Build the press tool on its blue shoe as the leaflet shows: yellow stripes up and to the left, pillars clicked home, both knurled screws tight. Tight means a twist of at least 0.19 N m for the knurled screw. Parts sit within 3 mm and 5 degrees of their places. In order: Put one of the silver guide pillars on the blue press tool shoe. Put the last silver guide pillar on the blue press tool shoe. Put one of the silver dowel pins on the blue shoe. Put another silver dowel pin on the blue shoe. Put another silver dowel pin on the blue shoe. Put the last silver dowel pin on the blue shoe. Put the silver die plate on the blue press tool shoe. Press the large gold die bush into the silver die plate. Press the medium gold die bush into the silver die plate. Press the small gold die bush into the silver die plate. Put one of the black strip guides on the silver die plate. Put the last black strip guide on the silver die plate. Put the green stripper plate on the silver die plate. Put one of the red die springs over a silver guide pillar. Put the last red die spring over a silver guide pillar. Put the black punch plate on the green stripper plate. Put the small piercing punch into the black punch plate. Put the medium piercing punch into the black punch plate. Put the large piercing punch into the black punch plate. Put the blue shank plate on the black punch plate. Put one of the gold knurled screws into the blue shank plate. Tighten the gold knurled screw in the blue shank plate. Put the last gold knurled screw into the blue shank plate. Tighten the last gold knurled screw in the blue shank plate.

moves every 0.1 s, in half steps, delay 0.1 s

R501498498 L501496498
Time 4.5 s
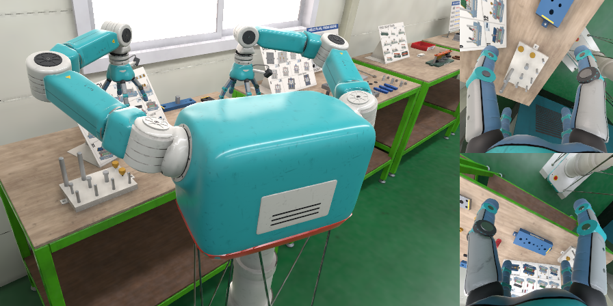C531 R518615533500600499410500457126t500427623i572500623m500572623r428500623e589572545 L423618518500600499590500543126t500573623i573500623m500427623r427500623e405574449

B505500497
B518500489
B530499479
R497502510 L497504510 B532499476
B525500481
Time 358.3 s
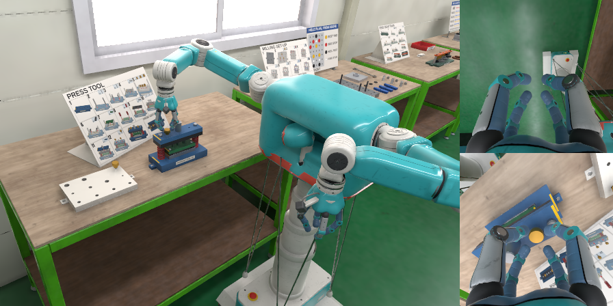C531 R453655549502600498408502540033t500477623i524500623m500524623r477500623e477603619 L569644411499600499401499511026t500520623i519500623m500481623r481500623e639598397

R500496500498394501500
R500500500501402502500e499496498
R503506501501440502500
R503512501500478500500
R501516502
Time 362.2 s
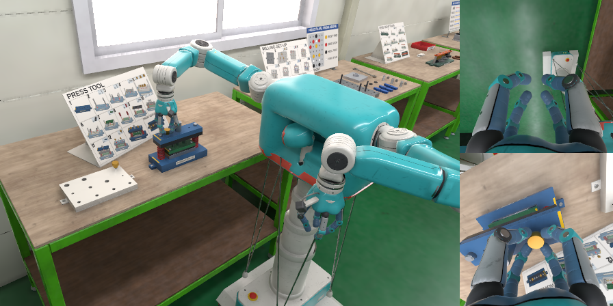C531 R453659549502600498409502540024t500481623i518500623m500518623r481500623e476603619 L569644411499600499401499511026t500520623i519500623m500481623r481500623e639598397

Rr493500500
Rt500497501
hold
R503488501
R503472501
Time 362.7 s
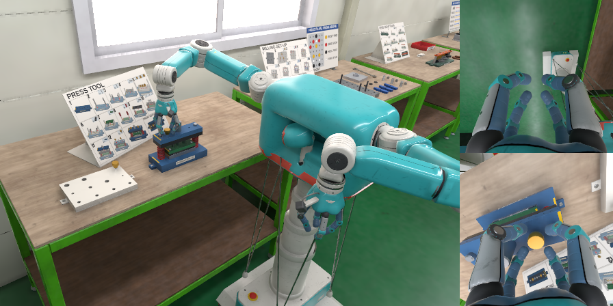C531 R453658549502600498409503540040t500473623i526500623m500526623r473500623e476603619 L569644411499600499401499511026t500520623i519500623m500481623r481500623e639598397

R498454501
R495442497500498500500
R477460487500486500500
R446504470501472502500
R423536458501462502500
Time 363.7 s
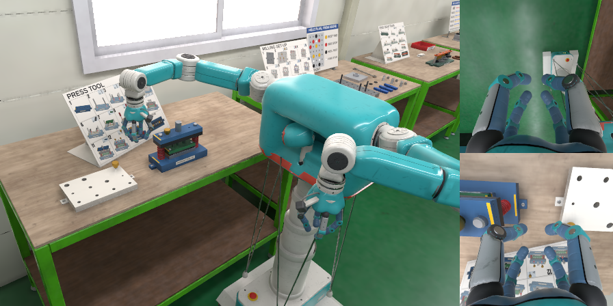C531 R427662534502600499400502496040t500473623i526500623m500527623r473500623e466612598 L569644411499600499401499511026t500520623i519500623m500481623r481500623e639598397

R425544457501462502500
R436546464499468503500
R452546476499476503500
R472548486499486503500
R487548494499492503500
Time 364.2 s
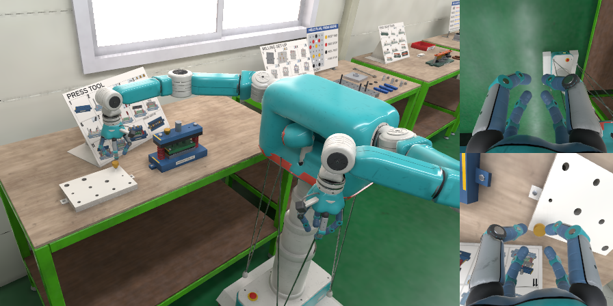C531 R409677524501600499406501467040t500473623i526500623m500527623r473500623e463622574 L569644411499600499401499511026t500520623i519500623m500481623r481500623e639598397

R497544499
R501530502
R501512502
hold
hold
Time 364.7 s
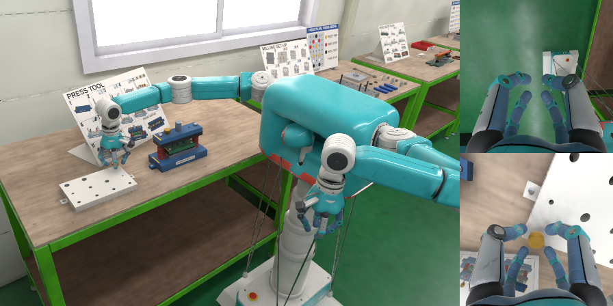C531 R409684523501600499406500465040t500473623i526500623m500527623r473500623e463626573 L569644411499600499401499511026t500520623i519500623m500481623r481500623e639598397

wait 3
R503494501
hold
R501496502
hold
hold
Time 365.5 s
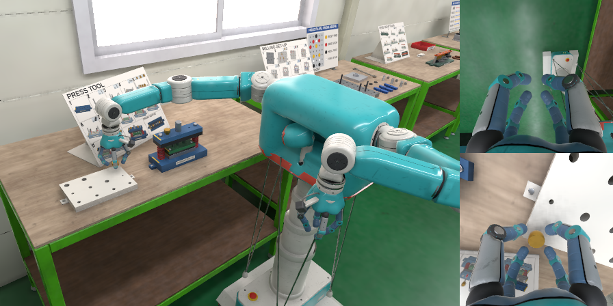C531 R409684524501600499406500465040t500473623i526500623m500527623r473500623e463626573 L569644411499600499401499511026t500520623i519500623m500481623r481500623e639598397

Rt500506499i496500500m500496500r504500500
Rt500506499
Rt500505500m500496500r504500500
Rt500504500i496500500m500495500r504500500
Rt500504500i496500500r504500500
Rt500504500i496500500m500495500r504500500
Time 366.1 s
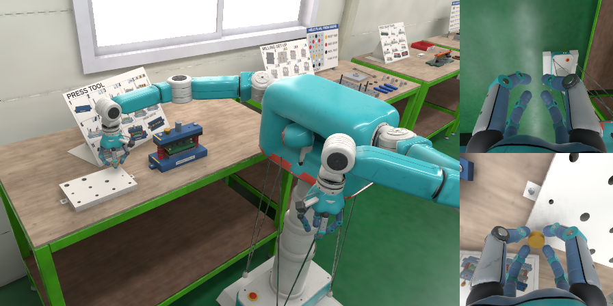C531 R409684524501600499406500465030t500479623i522500623m500522623r477500623e463626573 L569644411499600499401499511026t500520623i519500623m500481623r481500623e639598397

Rt500504500i496500500m500495500r504500500
Rt500504500i496500500m500495500r504500500
Ri496500500m500497500r504500500
Rt500499500i500500501m500500499r505500500
Rt500505498i493500497m500491496r507500497
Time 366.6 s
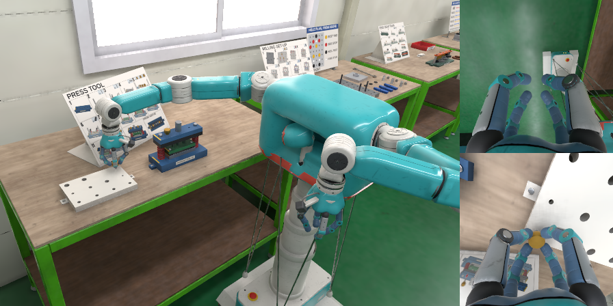C531 R409684524501600499406500465021t500484623i518500623m500518624r482500623e463626573 L569644411499600499401499511026t500520623i519500623m500481623r481500623e639598397

Rt500517491i477500486m500475486r522500487
Rt500526483i465500474m500465475r532500475
Rt500521487i471500480m500471481r527500481
R503488501i472500481r526500482
R503472501
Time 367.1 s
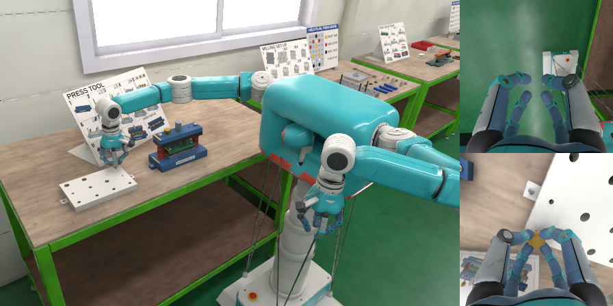C531 R409684524501600499406500465017t500485623i516500622m500516623r485500622e463626573 L569644411499600499401499511026t500520623i519500623m500481623r481500623e639598397

R500452500
R500438500
R503426501
R503410501t500522485i469500478m500468478r529500479
R503398501t500525483i466500474m500466474r532500475e500448494
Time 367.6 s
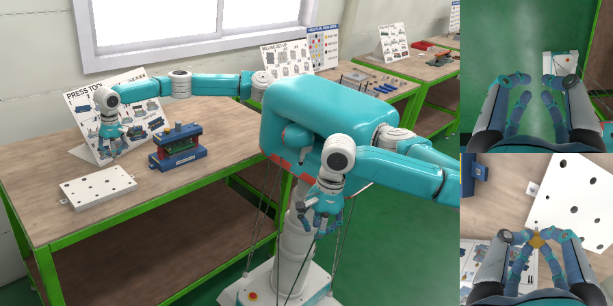C531 R409669524501600499406500465017t500485623i516500622m500516623r485500622e462618573 L568644411499600499401499511026t500520623i519500623m500481623r481500623e639598397

R503394501t500527480i464500470m500463470r535500471e501444485
R511398507e503450497
R525404517
R544422532t500526481
R568448545
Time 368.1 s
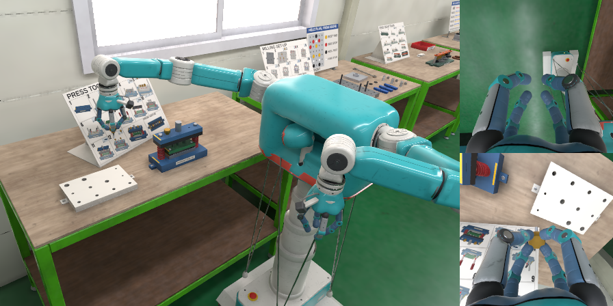C531 R412642526501600499406500465017t500486622i516500622m500516622r485500622e463605578 L568644411499600499401499511026t500520623i519500623m500481623r481500623e639598397

R581474555
R585488558
R587496558
R588498557e535482594
R589498559
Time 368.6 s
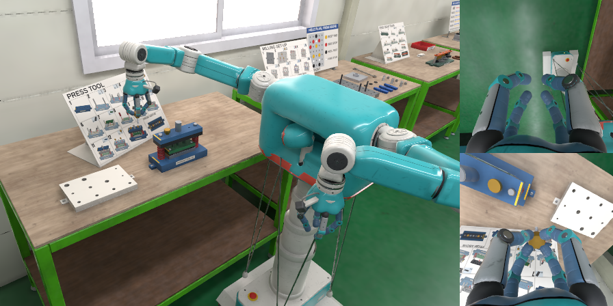C531 R434637541500600499406500465017t500486622i516500622m500516622r485500622e470603605 L568644411499600499401499511026t500520623i519500623m500481623r481500623e639598397

R589498559
R588500557
R588500555
R586500556499500496500
R581502553
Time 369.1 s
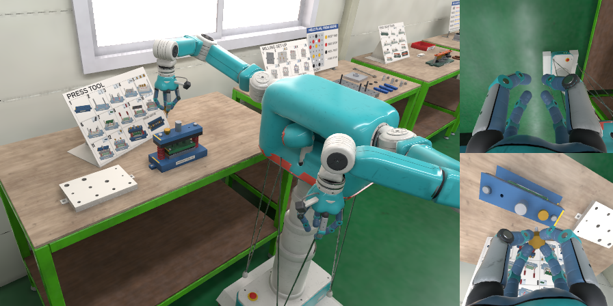C531 R457637556501600499406500465017t500486622i516500622m500516622r485500622e485594626 L569644411499600499401500511026t500520623i519500623m500481623r481500623e639598397

R568510545
R551520532
R530528520
R516536511
R508536506
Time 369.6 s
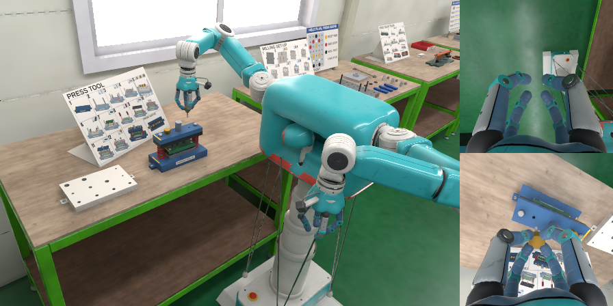C531 R471642565502600498406501465017t500486622i516500622m500516622r485500622e497589634 L569644411499600499401499511026t500520623i519500623m500481623r481500623e639598397

R503534503
R501524502
R501512502
hold
R502496499
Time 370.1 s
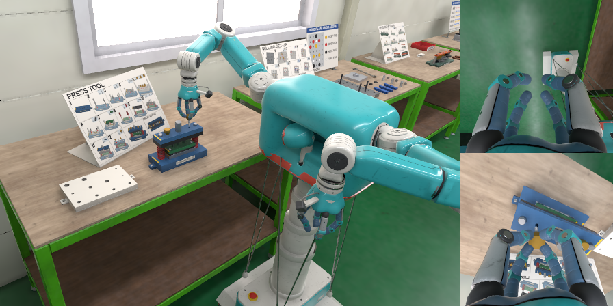C531 R472650566502600498406501465017t500486622i516500622m500516622r485500622e498589635 L569644411499600499401499511026t500520623i519500623m500481623r481500623e639598397

hold
R502498499
R503504501498500501500
R503508501497502503500
R501508502
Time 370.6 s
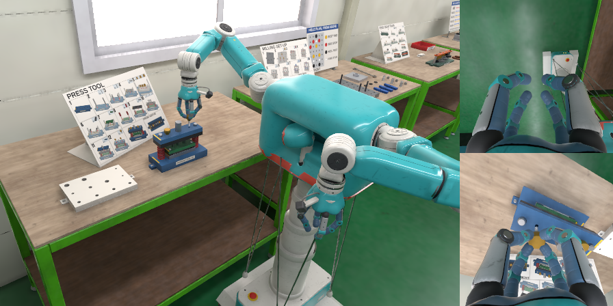C531 R472651566501600497406500466017t500486622i516500622m500516622r485500622e498588635 L569644411499600499401499511026t500520623i519500623m500481623r481500623e639598397

R500508500498500501500m501463471
R500510500m501463471
R503506501m501463471
R503500501m501463471
Rm501463471
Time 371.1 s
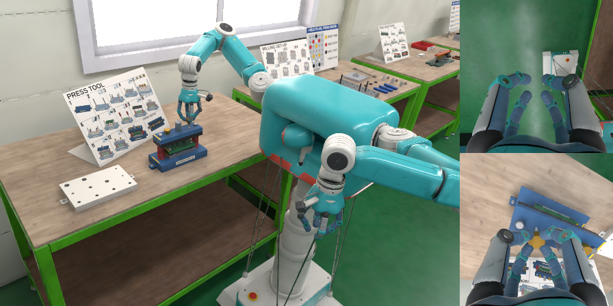C531 R472654566501600496406500466017t500486622i516500622m500516622r485500622e498588635 L569644411499600499401499511026t500520623i519500623m500481623r481500623e639598397

Rm501463471
Rm501463471
R501502502m501463471
R501510502m501463471
R500516500m501463471
R502518499m501463471
R502512499500524500500m501463471
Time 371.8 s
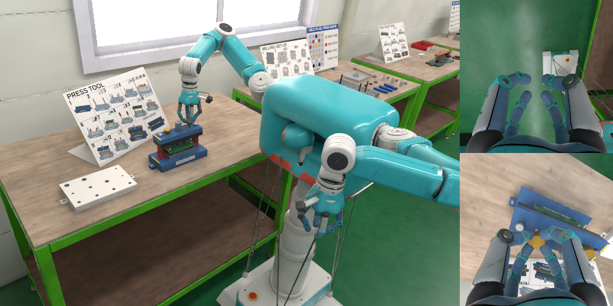C531 R472657566501600496406499466017t500486622i516500622m500516622r485500622e498589635 L569644411499600499401499511026t500520623i519500623m500481623r481500623e639598397

R501504502500566500500m502464471
R500502500499596498500m502464471
R498502501499606496500i464500469m502464471r534500472
R499500503499584498500m502464471
R499500503500542500500m502464472
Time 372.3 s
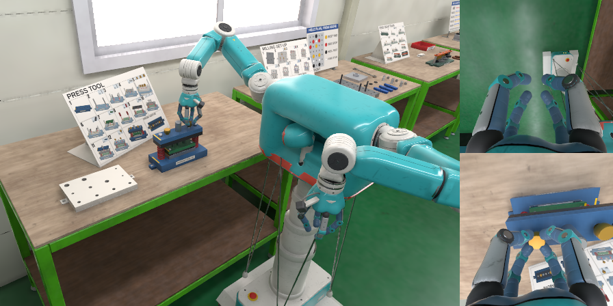C531 R472658566501600496404502527017t500485622i516500622m500516622r485500622e498588635 L569644411499600499401499511026t500520623i519500623m500481623r481500623e639598397

Rm502464472
Rm502464472
Rm502464472
Rt500515492i479500488m501479489r520500489
Rt500500501i499500500m500499500r501500500
R499502503t500499500i501500500m500501500r499500500
Rt500498500i502500500m500502500r498500500
Rt500497499i503500500m500503500r497500500
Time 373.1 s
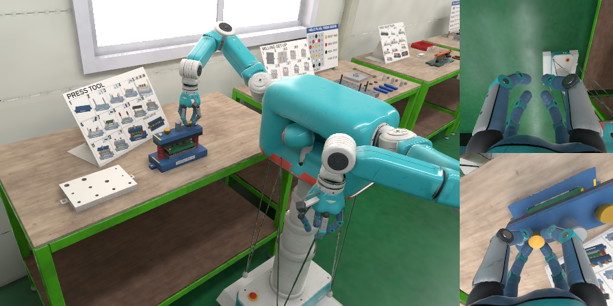C531 R472658566500600496410502544021t500483623i518500623m500518623r483500622e498588635 L569644411499600499401499511026t500520623i519500623m500481623r481500623e639598397

Ri502500499
hold
hold
R502492499
R502482499
R500474500t500499500i501500501m500501500r499500500
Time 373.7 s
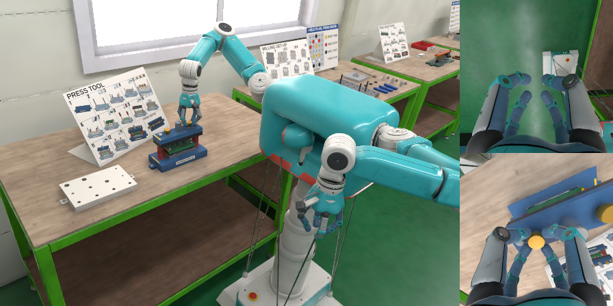C531 R472658566500600496410502544026t500480623i520500622m500520623r481500623e498588635 L569644411499600499401499511026t500520623i519500623m500481623r481500623e639598397

R501474502r498500500
R501482502t500498500i501500501
Rm500501500
R500496500i501500500
hold
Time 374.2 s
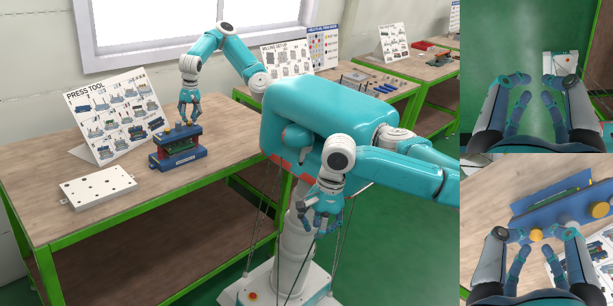C531 R472653566500600496410502544029t500478623i521500623m500521623r479500623e499587635 L569644411499600499401499511026t500520623i519500623m500481623r481500623e639598397

hold
R501498502503500497500t500507500i492500500m500492500r507500500
R500498500505494496500t500511500i489500500m500489500r511500500
R500498500504454499500i489500500
R502498499500412500500t500506497i489500495m500489495r511500495
R503498501498392501500t500502501i497500500m500497500r503500500
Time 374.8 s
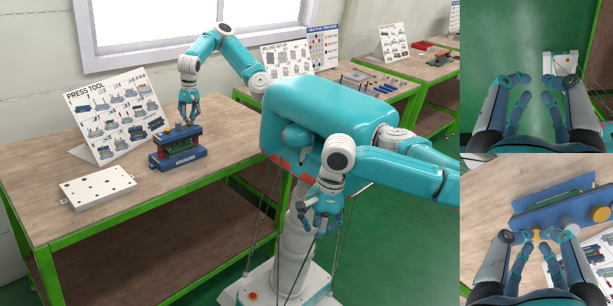C531 R472653566502600499405502530012t500487623i514500623m500513623r487500623e497588634 L569644411499600499401499511026t500520623i519500623m500481623r481500623e639598397

R501498502498388501500t500505497i491500495m500491495r509500495
R500496500500388500500t500513492i481500487m500480487r519500488
R500496500500388500500t500501500i499500500m500498500r501500500e494508502
R500498500498388501500t500501500i498500499m500497498r502500499
R503498501498388501500t500498503i504500503m500503502r496500503
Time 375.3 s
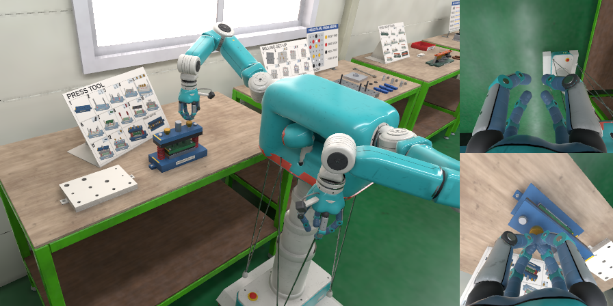C531 R472653566502600499433500426003t500491621i507500621m500508622r493500621e497589634 L569644411499600499401499511026t500520623i519500623m500481623r481500623e639598397

R503498501500388500500t500499500i499500500m500498499r501500500
R500498500500388500500t500498501i503500502m500502501r497500502
R500498500498388501500t500500501i501500501m500501501r499500501
R501498502498390501500t500500501
R503498501500388500500
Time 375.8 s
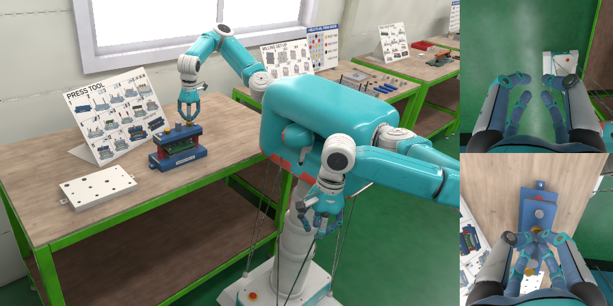C531 R472653566502600499531498405007t500490623i510500623m500510623r490500623e497589634 L569644411499600499401499511026t500520623i519500623m500481623r481500623e639598397

R503498501500388500500
R500498500498388501500
R501496502498388501500
R501496502498388501500
R500498500500388500500
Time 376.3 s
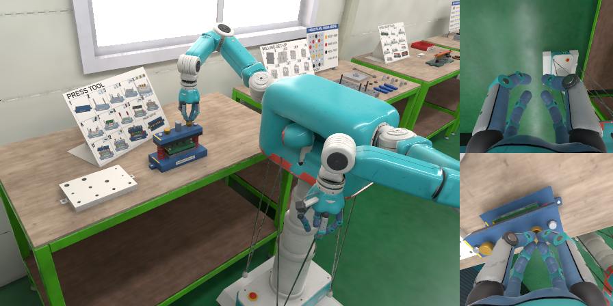C531 R472653566502600499598498480007t500490623i510500623m500510623r490500623e497589634 L569644411499600499401499511026t500520623i519500623m500481623r481500623e639598397

R500498500500390500500
R502498499498388501500
R503498501498388501500
R503500501498394501500
R501510502500436500500
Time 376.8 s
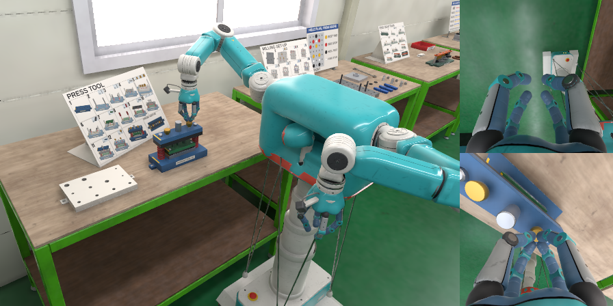C531 R472653566502600499566500575007t500490623i510500623m500510623r490500623e497589634 L569644411499600499401499511026t500520623i519500623m500481623r481500623e639598397

R501518502500484500500
R500512500500546500500
R501510502499596498500e496510499
R501510502501616497500
R500510500502620499500
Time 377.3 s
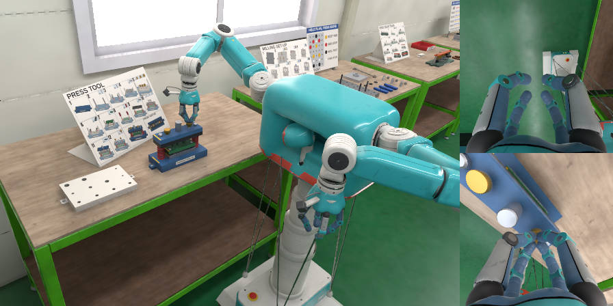C531 R472655566501600498584500555006t500490623i510500623m500510623r490500623e496590635 L569644411499600499401499511026t500520623i519500623m500481623r481500623e639598397

R500510500502622499500r499500500
R500510500501622497500
R500508500501622497500i501500501
R500508500502622499500
R500508500502622499500
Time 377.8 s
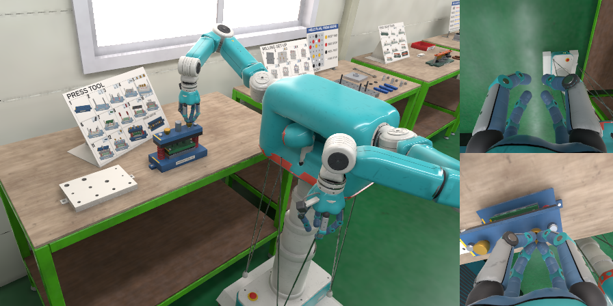C531 R472655566502600499591498458006t500491623i510500623m500510623r490500623e496590634 L569644411499600499401499511026t500520623i519500623m500481623r481500623e639598397

R500508500500622500500r500500501
R498508501500622500500t500498501
R498508501500622500500
R498508501501622497500
R499508503501622497500
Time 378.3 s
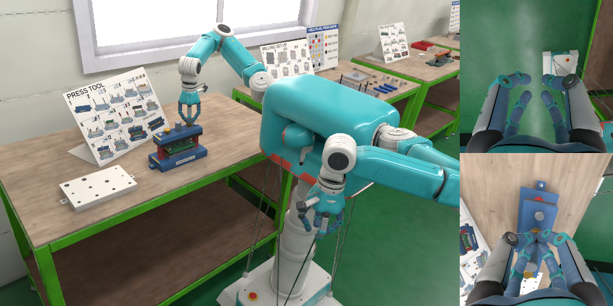C531 R472655566501600499502499400005t500491623i510500623m500510623r491500623e496590634 L569644411499600499401499511026t500520623i519500623m500481623r481500623e639598397

R499508503502622499500
R501508502502622499500m500501501r499500501
R499508503502622499500r498500501
R499508503502622499500t500498501
R499508503502622499500e496506501
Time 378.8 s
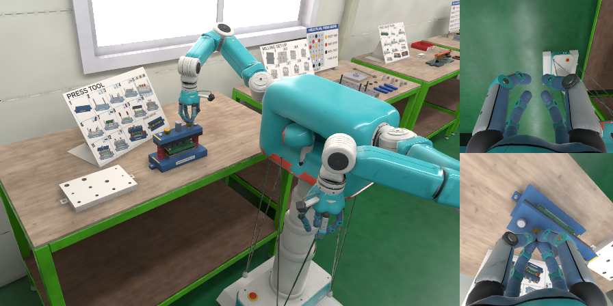C531 R472655566502600499406501465006t500490623i510500623m500509623r491500623e496589634 L569644411499600499401499511026t500520623i519500623m500481623r481500623e639598397

R499508503502624499500
R499508503502622499500
R501508502502622499500m500502501
R501508502502622499500r497500501
R501508502502622499500
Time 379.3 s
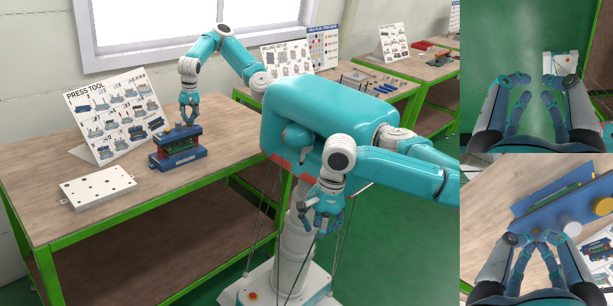C531 R472655566502600499428502569006t500490623i510500623m500509623r491500623e496589634 L569644411499600499401499511026t500520623i519500623m500481623r481500623e639598397

R501508502502622499500
R501508502502616499500
R501508502500570500500m500503501
R501508502500528500500
hold
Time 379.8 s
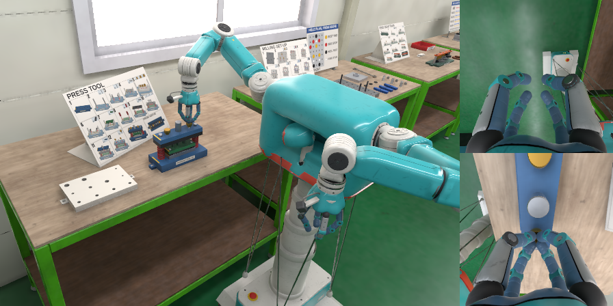C531 R472655566501600499505501600006t500490623i510500623m500509623r490500623e497589634 L569644411499600499401499511026t500520623i519500623m500481623r481500623e639598397

R501508502501502497500i502500501
hold
R501506502
R501496502
R501486502500494500500
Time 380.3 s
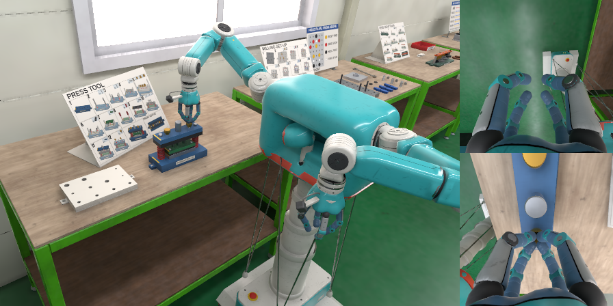C531 R472655566501600499507501600006t500490623i510500623m500510623r490500623e496589634 L569644411499600499401499511026t500520623i519500623m500481623r481500623e639598397

R501486502500454500500i501500500m500501500r499500500
R501492502500412500500t500501500i499500500m500499500r501500500
R500496500498394501500t500501499r502500499
R500498500498390501500
R503498501500390500500i499500499
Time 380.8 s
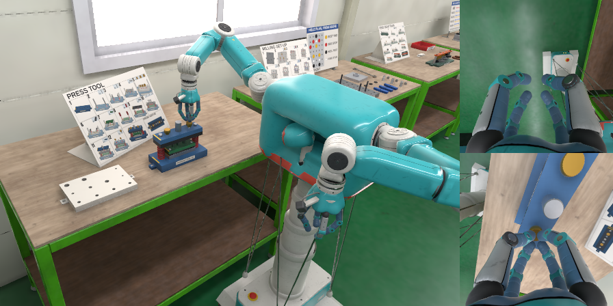C531 R472653566501600499446502584008t500490623i510500624m500511624r489500623e497588634 L569644411499600499401499511026t500520623i519500623m500481623r481500623e639598397

R503498501499388498500m500499499e496508501
R500498500497388499500
R500498500498388501500
R501498502500388500500
R503498501500388500500
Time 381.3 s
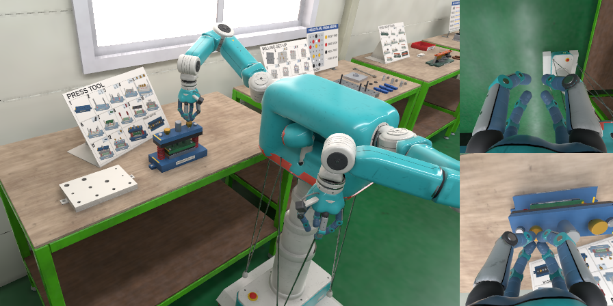C531 R472653566502600499400502495006t500490623i509500623m500510623r490500623e497589634 L569644411499600499401499511026t500520623i519500623m500481623r481500623e639598397

R500498500498388501500
R501498502498388501500
R501498502500390500500
R503498501500390500500
R500498500498388501500
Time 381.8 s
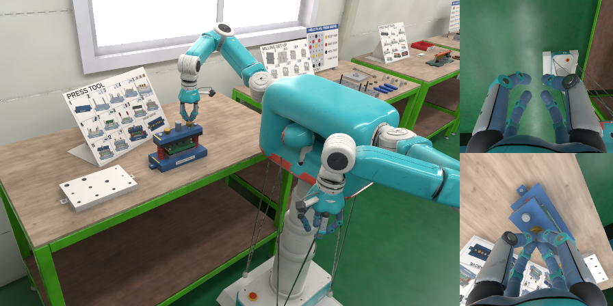C531 R472653566502600499454500411006t500490623i510500623m500510623r490500623e497589634 L569644411499600499401499511026t500520623i519500623m500481623r481500623e639598397

R500498500498388501500
R500498500500388500500
R503498501500388500500
R503496501498388501500
R501496502498390501500
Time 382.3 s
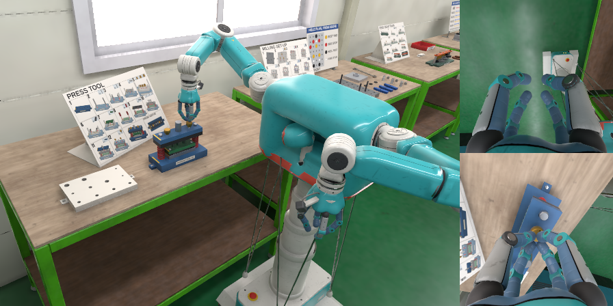C531 R472653566502600499554498416006t500490623i510500623m500510623r490500623e497589634 L569644411499600499401499511026t500520623i519500623m500481623r481500623e639598397

R500498500500388500500
R500498500500388500500
R500498500498390501500e499508503
R503498501498390501500
R503498501498390501500
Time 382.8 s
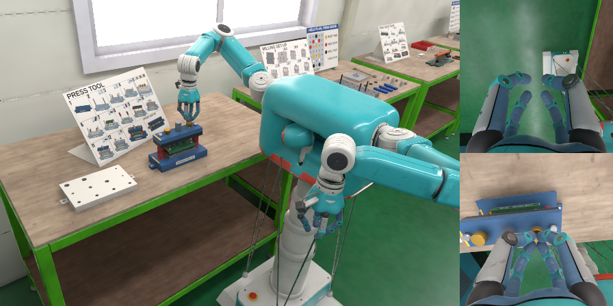C531 R472653566502600499600498505006t500490623i510500623m500510623r490500623e496590635 L569644411499600499401499511026t500520623i519500623m500481623r481500623e639598397

R501498502500388500500
R500498500500388500500
R500500500498398501500
R501510502498436501500
R503518501500486500500
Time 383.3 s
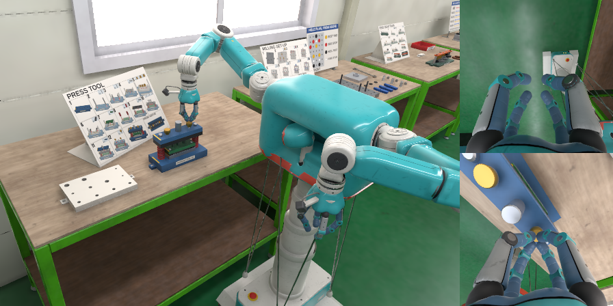C531 R472654566502600499552500585006t500490623i510500623m500510623r490500623e496590635 L569644411499600499401499511026t500520623i519500623m500481623r481500623e639598397

R503514501500546500500
R502508499502594499500
R500508500501616497500t500500501i501500501r499500501
R500508500501622497500t500501500i497500499m500497499r503500499
R500508500502622499500t500505498i492500496m500492496r508500496
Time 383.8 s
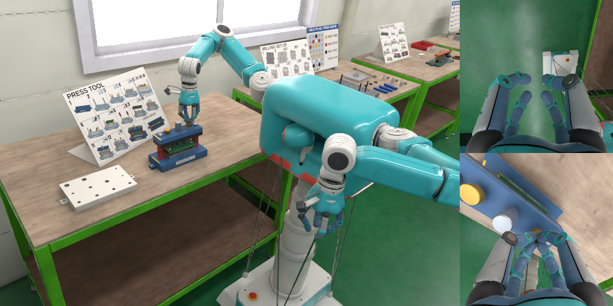C531 R472655566501600499588499547005t500491622i510500622m500510622r491500622e496590634 L569644411499600499401499511026t500520623i519500623m500481623r481500623e639598397

R501508502502622499500t500505497i491500495m500491495r509500495
R503506501500620500500t500503498i493500497m500494497r506500497
R503506503501622497500t500502499i495500498
R503504503501622497500
R503504501501622497500t500503499i494500497
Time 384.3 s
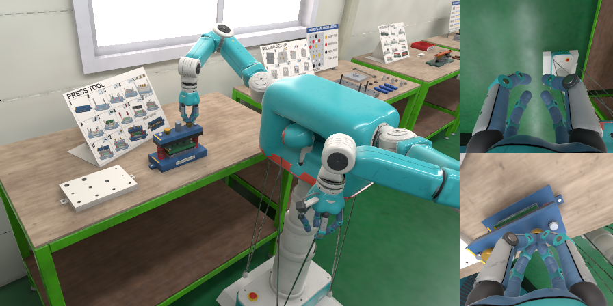C531 R472655566501600499574498433001t500493621i507500621m500507621r493500621e496590634 L569644411499600499401499511026t500520623i519500623m500481623r481500623e639598397

R503504501502622499500e496506501
R503504501502622499500t500502499i495500498
R503504501500622500500
R503504501499624498500i496500498m500496498r504500498
R503504501501622497500t500501500
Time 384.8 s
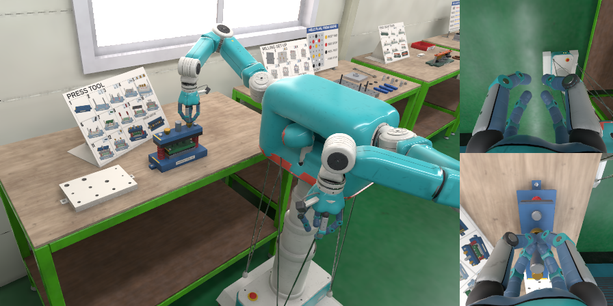C531 R472655566501600499471499404001t500493621i507500622m500507621r493500621e496590634 L569644411499600499401499511026t500520623i519500623m500481623r481500623e639598397

R500504500501620497500m500497499r503500499
R500504500502622499500i497500499
R500504500500622500500
R503506501500622500500
R502506499502622499500i498500499m500498499r502500499
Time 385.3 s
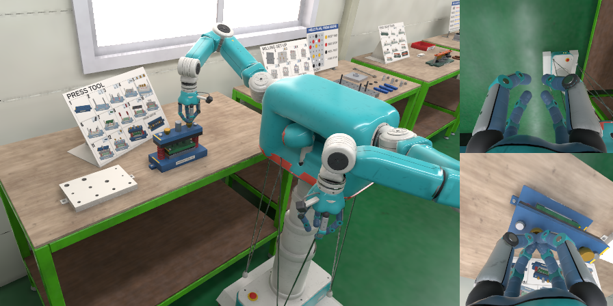C531 R472655566502600499404501473001t500492622i507500622m500507622r493500622e496589634 L569644411499600499401499511026t500520623i519500623m500481623r481500623e639598397

R500504500502622499500t500500501r501500499
R500504500500622500500i499500500m500499500r501500500e498504501
R500504500500622500500t500499500r501500500
R498506501500622500500t500499500i499500500m500499500r501500500
R498506501502622499500i500500501m500500501
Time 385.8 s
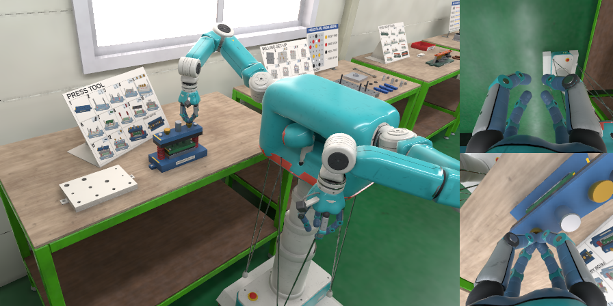C531 R472655566502600499443502582002t500492622i508500622m500508622r492500622e496589634 L569644411499600499401499511026t500520623i519500623m500481623r481500623e639598397

R500506500502614499500m500501500r500500501
R500506500500572500500i501500500r501500500
R501506502500528500500i501500500
Rr499500500
Ri499500500m500498500r501500500
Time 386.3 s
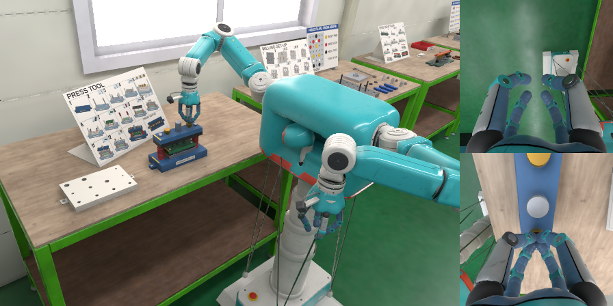C531 R472655566501600499504501600004t500491622i508500622m500509622r492500622e496589634 L569644411499600499401499511026t500520623i519500623m500481623r481500623e639598397

R499504503t500502500i497500499m500496499r503500499
R499494503t500503499i495500498m500495498r505500498
R500486500500494500500i496500498r504500498
R500486500500452500500t500498501i502500501m500502501r498500501
R501492502500406500500
R501496502498386501500
